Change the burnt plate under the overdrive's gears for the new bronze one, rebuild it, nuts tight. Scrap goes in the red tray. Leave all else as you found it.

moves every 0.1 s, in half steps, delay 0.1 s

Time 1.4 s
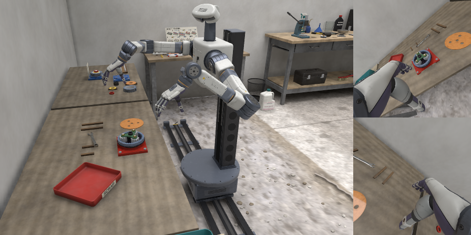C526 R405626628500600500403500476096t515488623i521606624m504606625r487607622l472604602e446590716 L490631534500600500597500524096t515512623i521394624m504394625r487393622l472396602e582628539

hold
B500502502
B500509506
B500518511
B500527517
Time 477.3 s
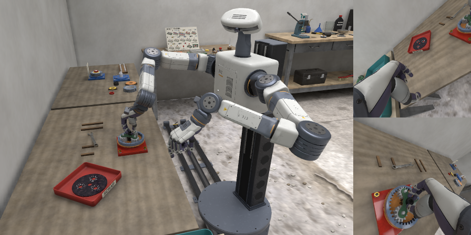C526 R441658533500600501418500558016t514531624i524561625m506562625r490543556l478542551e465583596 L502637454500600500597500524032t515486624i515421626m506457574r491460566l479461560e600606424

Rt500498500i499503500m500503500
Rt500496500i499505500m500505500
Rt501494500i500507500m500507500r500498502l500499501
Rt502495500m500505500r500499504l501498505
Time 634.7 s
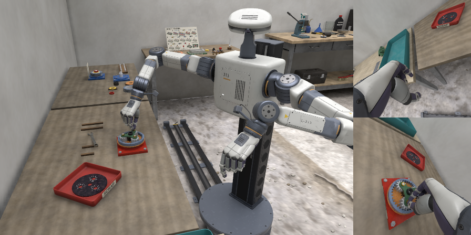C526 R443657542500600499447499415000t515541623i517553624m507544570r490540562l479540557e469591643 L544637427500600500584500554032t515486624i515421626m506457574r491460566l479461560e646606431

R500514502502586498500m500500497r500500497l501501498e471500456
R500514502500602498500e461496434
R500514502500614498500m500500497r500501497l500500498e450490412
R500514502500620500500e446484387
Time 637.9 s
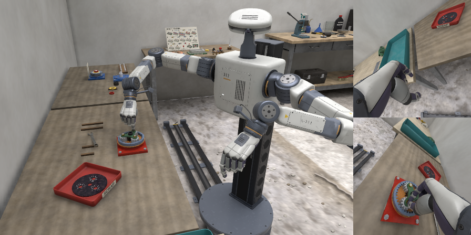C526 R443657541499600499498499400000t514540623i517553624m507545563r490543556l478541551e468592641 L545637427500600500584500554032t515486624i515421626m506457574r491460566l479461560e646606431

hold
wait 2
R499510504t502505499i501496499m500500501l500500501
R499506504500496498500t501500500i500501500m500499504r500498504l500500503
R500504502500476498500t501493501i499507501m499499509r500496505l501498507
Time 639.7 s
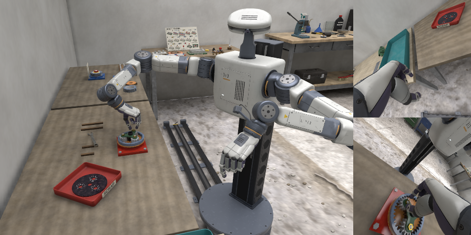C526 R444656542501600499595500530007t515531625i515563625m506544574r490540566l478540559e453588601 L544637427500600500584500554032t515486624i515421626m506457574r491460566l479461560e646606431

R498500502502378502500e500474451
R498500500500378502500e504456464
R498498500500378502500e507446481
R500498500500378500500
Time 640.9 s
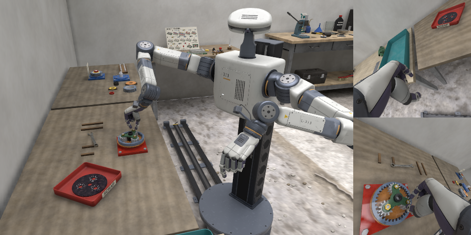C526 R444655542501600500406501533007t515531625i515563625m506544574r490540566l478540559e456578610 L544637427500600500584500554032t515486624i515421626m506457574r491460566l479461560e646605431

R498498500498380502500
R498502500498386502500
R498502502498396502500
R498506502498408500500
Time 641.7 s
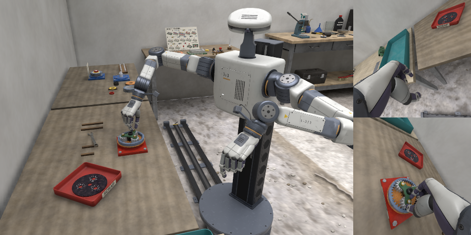C526 R444657542500600500448500414007t515531625i515563625m506544574r490540566l478540559e469591643 L544637427500600500584500554032t515486624i515421626m506457574r491460566l479461560e646605431

hold
hold
Rt500506500i500496500
R500500500
Rt500506500i500495500
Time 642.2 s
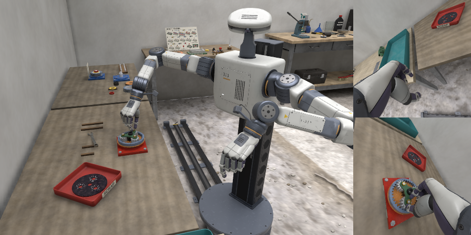C526 R443657542500600500453500412006t515532625i515562625m506544574r490540566l478540559e470591643 L544637427500600500584500554032t515486624i515421626m506457574r491460566l479461560e646605431

Rt500502500i500499500
Rt501505498i501495498m500500499r500500499l501500499
Rt501507497i501494498m500500497r500500497l501500498
Rt501507497i501494498l501500497
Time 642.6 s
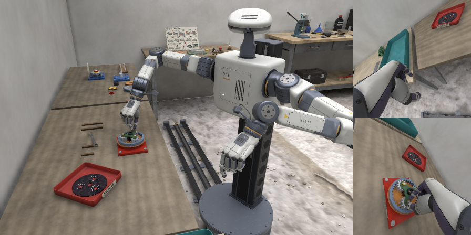C526 R443657542500600500453500412000t515537625i516558625m506544574r490540566l478540559e470591643 L544637427500600500584500554032t515486624i515421626m506457574r491460566l479461560e646605431

R500502500t500505499i501496499m500500497r500500497
R500506500t500505499i501496499m500500497r500500497l500500498
R500508500t499494502i499505502m500499500r500500499l500500499
R500512500502506500500t499498501i499503501m500500504r500500504l500499503
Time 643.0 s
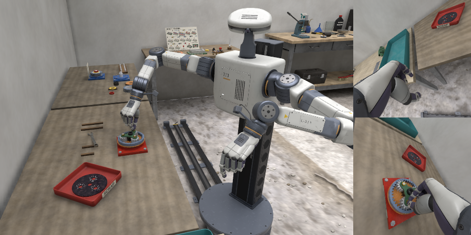C526 R443657542500600499453499412000t516541623i517553624m507544569r490540561l479540556e470591643 L544637427500600500584500554032t515486624i515421626m506457574r491460566l479461560e646605431

R500514500502528498500t500503499i500498499m500500503r500501503l500500502
R500514502502552498500t500507498i501493498m500500498r500501499l500501499
R498514502500576498500t501506498i501493498r500500497l501500497e479504470
R498514502500594500500m500500497r500500497l501501498e467506454
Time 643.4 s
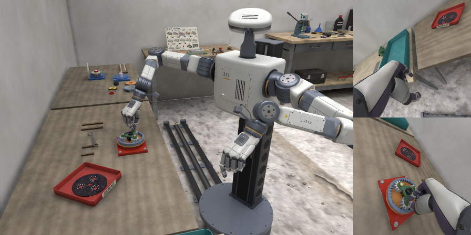C526 R444657542500600500434500425000t514542623i517554624m507543571r490541563l479540556e469591642 L545637428500600500584500554032t515486624i515421626m506457574r491460566l479461560e646605431

R498514502500610500500m500500497r500500497l500501498
R500514502502618498500i501496498m500500497l500500498
R500514502502622498500t502505499m500500497r500500497l500500498e446486379
R500514502502624498500t502504499m500500497r500501497l500501498e454486376
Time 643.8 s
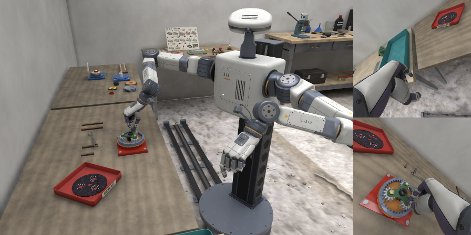C526 R443657542500600499401500489000t514542623i517554624m507544567r490540560l479540554e461591629 L545637427500600500584500554032t515486624i515421626m506457574r491460566l479461560e646606431

R500514502502624500500t502505498i501495498m500500497l500501498e464490376
R500514502502624498500e475498386
R502514502502622498500m500501498r499501499l500501499e485476396
R502514502502624498500e494464406
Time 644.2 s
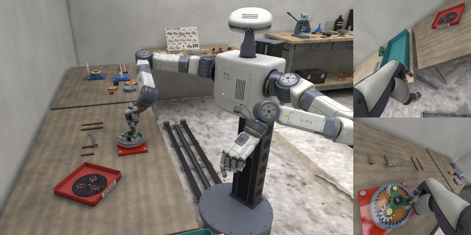C526 R443657542500600499424501565000t514542623i517554624m507544564r490541557l478541552e454588607 L544637427500600500584500554032t515486624i515421626m506457574r491460566l479461560e646605431

R502514502502624498500e499468423
R502514500502624498500r500501499e499494447
R502514500502624498500e498516467
R502514500500624498500e496528487
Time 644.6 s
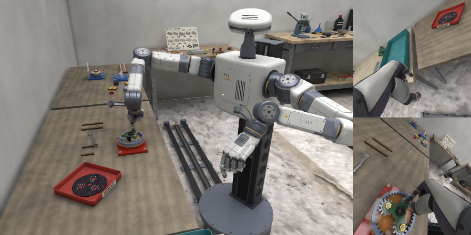C526 R444657542499600500497500600000t515542623i517554624m507545563r490542556l478542551e453582593 L545637427500600500584500554032t515486624i515421626m506457574r491460566l479461560e646606431

R502514500500624498500e497526506
R500514500500622498500e498522522
R500514500500624498500
R500514500500624498500
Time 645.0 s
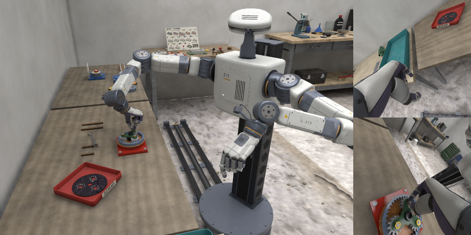C526 R444657542500600500572500569000t515542623i517554624m507545563r490543556l478542551e453586593 L544637427500600500584500554032t515486624i515421626m506457574r491460566l479461560e646606431

R500514500500624500500
R500514500500622500500
R500514500500622500500
R498514500498624498500
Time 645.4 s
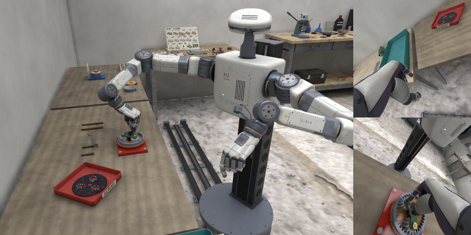C526 R444657541499600500600501493000t515541623i517553623m507545563r490543556l478542551e454589606 L544637427500600500584500554032t515486624i515421626m506457574r491460566l479461560e646606431

R498514502498622498500
R498514502498624498500
R498514502500618498500
R498514502500610500500
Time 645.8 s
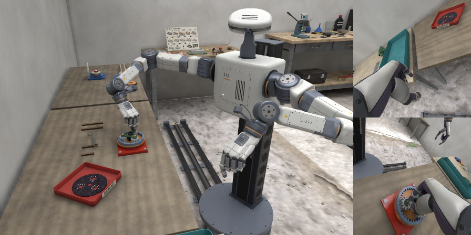C526 R444657541500600500562500422000t514541623i517553624m507545563r490543556l478542551e460591626 L545637427500600500584500554032t515486624i515421626m506457574r491460566l479461560e646606431

R498514502500598500500
R499514504500582500500
R499514504498556498500
R500514502500530498500
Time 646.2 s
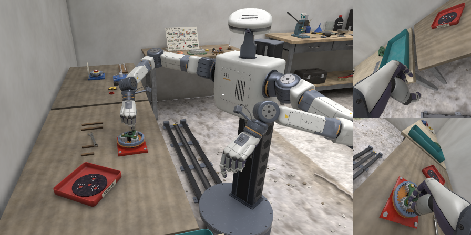C526 R443657541499600500506500400000t512541623i517553623m507545563r490543556l478542551e467592639 L545637427500600500584500554032t515486624i515421626m506457574r491460566l479461560e646606431

hold
R502514502
hold
Ri500496499
R502510502t504503500i500499500m500500502r500500502l501499501
R502506502500498498500t504496501i499505501m500499507r500499504l501499503
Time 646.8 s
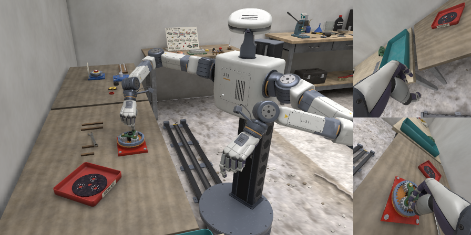C526 R443657541500600500498500400000t512541623i517552623m507545563r490543556l478542551e468593641 L544637427500600500584500554032t515486624i515421626m506457574r491460566l479461560e646606431

R500502502500482498500t503490502i498510502m500499506r500498508l501497506
R500498502500458500500t503489502i498511502m499499508r500499505l501498506
R500494502502430500500t501489502l500499504
R500490500500408500500t500496500r500500502l500500502
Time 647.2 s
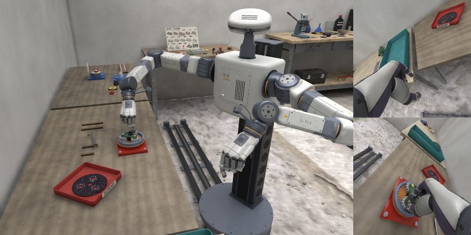C526 R443657542500600500516500401005t515532624i516562625m506543572r490541563l479539557e467592640 L544637427500600500584500554032t515486624i515421626m506457574r491460566l479461560e646606431

R500492498500396500500t500499500i500501500m500500502r500500502l500500502
R500496498498388500500t500501500i500499500r500500502
R500500498500386498500
R500504498500386498500r500499501e463494396
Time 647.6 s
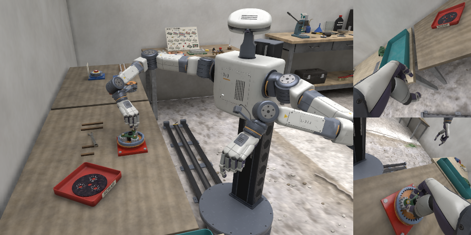C526 R443655542500600500577500436008t515530625i516563625m506543574r490541565l479539559e460592627 L544637427500600500584500554032t515486624i515421626m506457574r491460566l479461560e646606431

R500508498500400500500
R500510500500422500500
R500508502502454500500
R500504502502478500500
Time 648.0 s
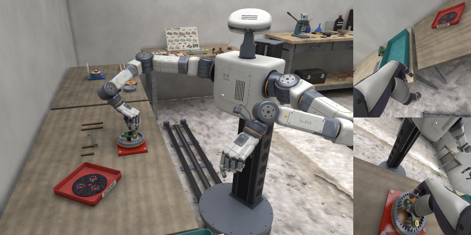C526 R444657541501600499600499493007t515531625i516562625m506543574r490540566l479539560e454591610 L544637427500600500584500554032t515486624i515421626m506457574r491460566l479461560e646606431

hold
hold
Rt500503500i500498500
R498500500500502502500t500506500i500495500
R498502500t500506500
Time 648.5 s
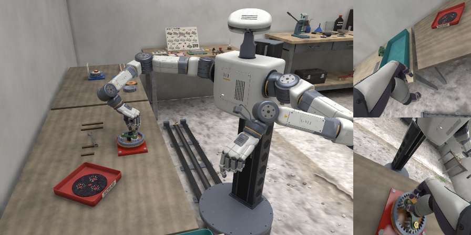C526 R444657542501600500600499498005t515532625i516561625m506543574r490540566l479539560e454591607 L544637427500600500584500554032t515486624i515421626m506457574r491460566l479461560e646606431

R500504500t500502500i500498500
R500508500t500505498i501495498m500500499r500500499l500500499
R500510500500502500500t500507497i501493497m500500497r500500497l500500497
R500510500500520500500t501508497i501494498
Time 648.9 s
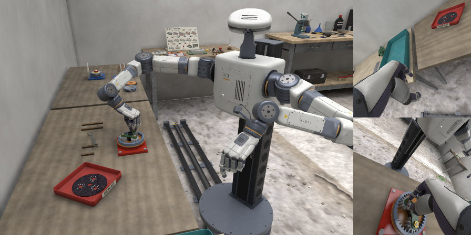C526 R444658541500600500600500497000t515536624i516558625m506543574r490540565l479539559e454592608 L544637427500600500584500554032t515486624i515421626m506457574r491460566l479461560e646606431

R500510500500546500500t501507498m500500497r500500497l501500497
R500512502500578500500t501506499i501495499m500500497r500500497l501501498
R499512504500600500500t501505499i501495499m500500497l501501498
R499514504500612498500i501495499m500500497r500500497l500500498
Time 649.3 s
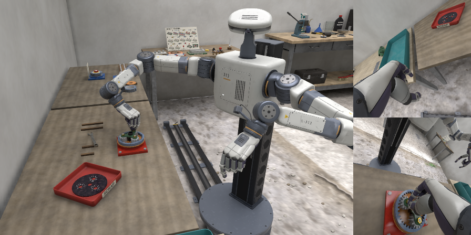C526 R444657541499600500592501462000t514541623i517553624m506543570r490540561l479540556e455592614 L544637427500600500584500554032t515486624i515421626m506457574r491460566l479461560e646606431

R499514504500616498500m500500497l500500498e541500594
R497516504500612498500m500500497r500501497l500500498
R497516504500608500500
R497516506500594500500i500498499m500500497l500501498
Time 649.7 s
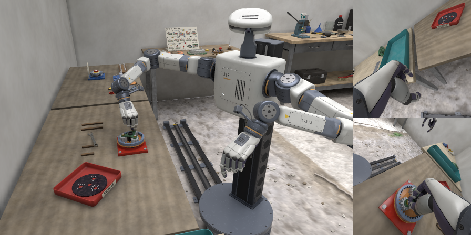C526 R444657541500600500541500409000t511541623i518551624m506543566r490540558l479540553e462592632 L545637427500600500584500554032t515486624i515421626m506457574r491460566l479461560e646605431

R497516506500574500500r499501499
R497516506500544498500t506504499m500501498
R499516506500520498500t506505499r500501499l500501499
Ri500498499m500501499r500501499
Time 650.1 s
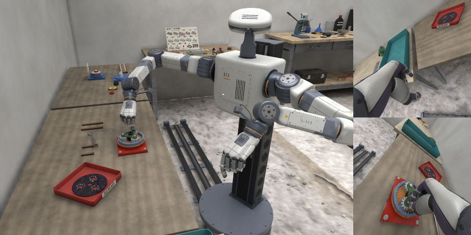C526 R443657541500600499499499400000t510541622i518551623m506544564r490541557l478541551e468593640 L545637427500600500584500554032t515486624i515421626m506457574r491460566l479461560e646605431

hold
Rr500501499
R498502500500500500500
hold
hold
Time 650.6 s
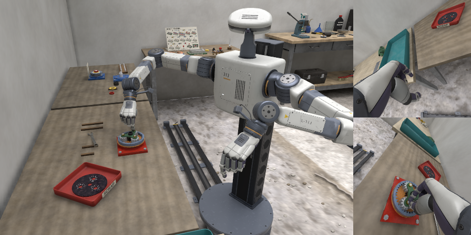C526 R443657541499600499498499400000t510542623i517551623m506545563r490543556l478542551e468593641 L544637427500600500584500554032t515486624i515421626m506457574r491460566l479461560e646605431

hold
hold
R500500500
hold
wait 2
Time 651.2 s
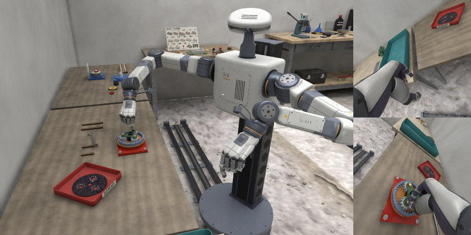C526 R443657541499600499498499400000t511542623i517551623m506545563r490543556l478542551e468593641 L544637427500600500584500554032t515486624i515421626m506457574r491460566l479461560e646605431

hold
Rt504502499i500501500m500500501r500500501l500499501
Rt504496500i499506501m500498504r500499503l500500503
Rt503490501i498511502m500497507r500498508l501497506
Rt503489502i498511503m500499506r500498505l501498504
Rt502490502i499507502m500500504l500499503
Rm500500502r500500502l500500502
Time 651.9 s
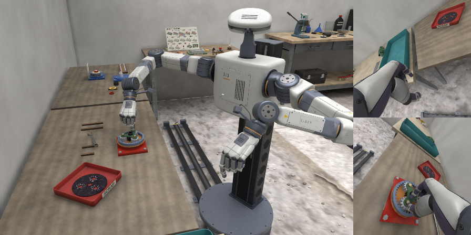C526 R443657541499600499498499400005t514532624i516561625m506543570r490540562l479539556e468593641 L544637427500600500584500554032t515486624i515421626m506457574r491460566l479461560e646605431

Rt500499500m500500502
Ri499502500m500500502r500500502l501500502
R500498500t499502500m500500502r500500502
R504492503502500498500t500501500m500501502r500500502l500500502
R503480505l500500501
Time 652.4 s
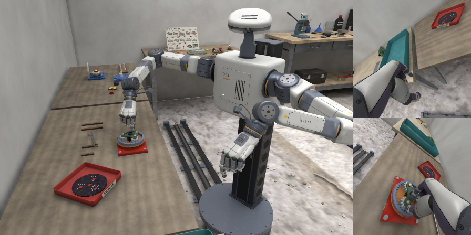C526 R443657541500600499498499400007t515530624i515562625m507542573r490540565l479539558e468593641 L544637427500600500584500554032t515486624i515421626m506457574r491460566l479461560e646605431

R502472502
R500476500
hold
R500498500
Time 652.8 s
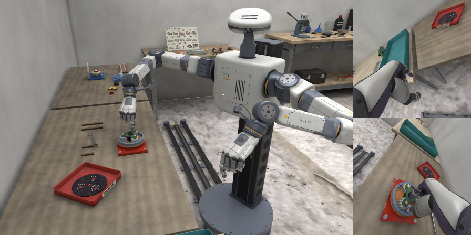C526 R443653542500600500498500400008t515531624i515564626m507543574r490540566l479539560e469592642 L544637427500600500584500554032t515486624i515421626m506457574r491460566l479461560e646605431

hold
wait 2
Rt500494502i500508502m499501507
Rt500480503i502522503m498505525
Rt500466501i505533500m498528545
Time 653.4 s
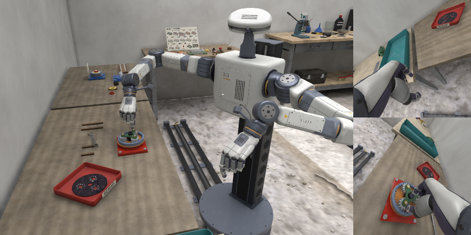C526 R443652542500600500498500400014t515527625i515569627m506543578r490540566l479539560e469592642 L544637427500600500584500554032t515486624i515421626m506457574r491460566l479461560e646605431

Rt500466497i505529497m501550542
Rt500476496i503520496m503549525
Ri503511497m500536506
Ri503505498m500518499
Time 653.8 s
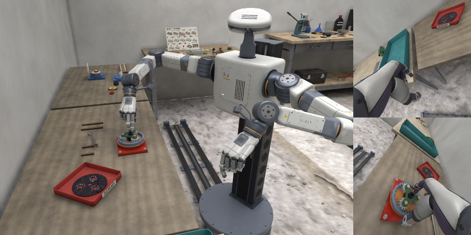C526 R443652542500600500498500400093t515490624i521602625m507593627r490540566l479539560e469592642 L544637427500600500584500554032t515486624i515421626m506457574r491460566l479461560e646605431

hold
Rt500501500i501498500m500500499
R496498501500490500500t500511501i500485501m500488500
R487498502500474500500t500516501i500484501m500487500
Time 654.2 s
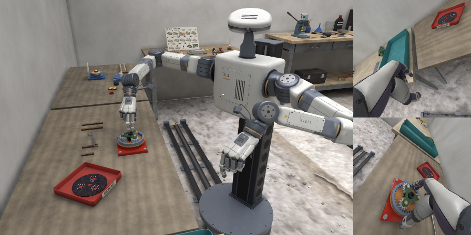C526 R443652542500600500498500400096t515489623i523604624m506604625r490540566l479539560e469592642 L544637427500600500584500554032t515486624i515421626m506457574r491460566l479461560e646605431

R475500502500448500500t500514500i500486500m500487500
R465502502500426500500t500512500i500487500m500488500
R457502501500406500500t500514500i500487500m500488500
R451502502500392500500t500514500i500487500m500488500
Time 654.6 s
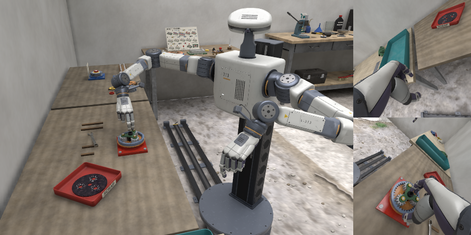C526 R438652542500600500536500407062t515508624i523583625m506586625r490540566l479539560e465592636 L544637427500600500584500554032t515486624i515421626m506457574r491460566l479461560e646605431

R447502501500384500500t500512500i500488500m500488500
R445500501500378500500t500510500i500493500m500488500
R445502503500376500500t500508500i500496500m500495500
R447502503502376500500t500502500i500497500m500495500
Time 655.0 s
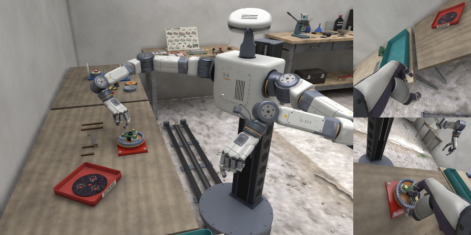C526 R428652543500600499592500460033t515523624i523570625m506571625r490540566l479539560e455592614 L544637427500600500584500554032t515486624i515421626m506457574r491460566l479461560e646605431

R446502505502380502500t500503500
R446500505502378502500e499490374
R444502505502378502500t500501500e508474392
R445500503504378503500t500503500i500499500m500498500e512470419
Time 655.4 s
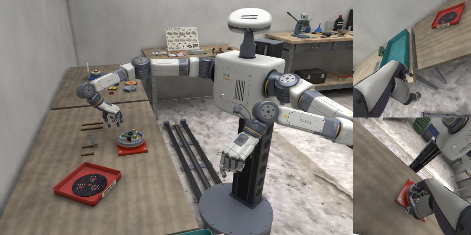C526 R418653543501600499591500541027t515526624i523567625m506568625r490540566l479539560e452593587 L544637427500600500584500554032t515486624i515421626m506457574r491460566l479461560e646605431

R444498505503378505500t500501500i501500500m500499500
R442500506501376504500t501500500
R442500508502378502500t500499500m500501500
R442500508502378502500
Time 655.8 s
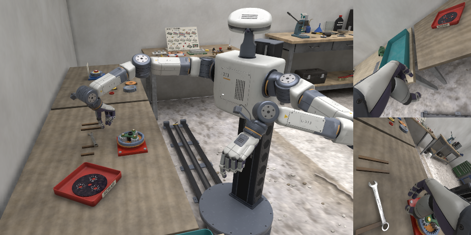C526 R407653544501600499532501595025t515527624i524567625m506567625r490540566l479539560e454588577 L544637427500600500584500554032t515486624i515421626m506457574r491460566l479461560e646605431

R442502506501376504500i499500500
R444502505499378504500
R447506503500376502500
R455512504500376502500
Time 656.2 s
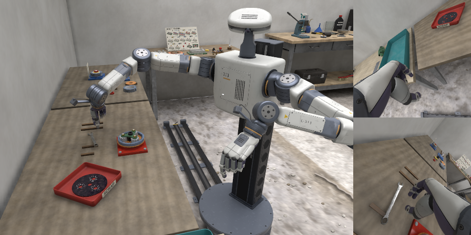C526 R396653545501600500453500588026t515526624i523567625m506567625r490540566l479539560e453582586 L544637427500600500584500554032t515486624i515421626m506457574r491460566l479461560e646605431

R463522502498376502500e505516611
R475530502498376502500
R484538501498376502500
R494544501497380504500
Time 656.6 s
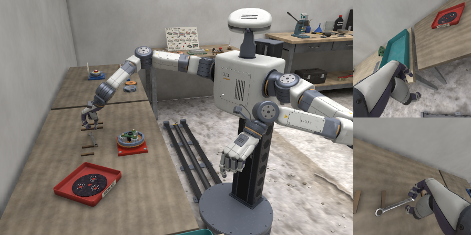C526 R390658546502600501403501524026t515526624i523567625m506567625r490540566l479539560e454584605 L544637427500600500584500554032t515486624i515421626m506457574r491460566l479461560e646605431

R498544500495392503500
R500534500495420503500
R500522500498448502500
R500508498498474502500
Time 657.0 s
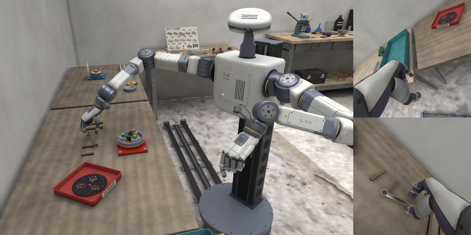C526 R389666546500600501408501461026t515526624i523567625m506567625r490540566l479539560e457589618 L544637427500600500584500554032t515486624i515421626m506457574r491460566l479461560e646605431

R500502498
hold
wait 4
Rt500495500i500505500m500505500
hold
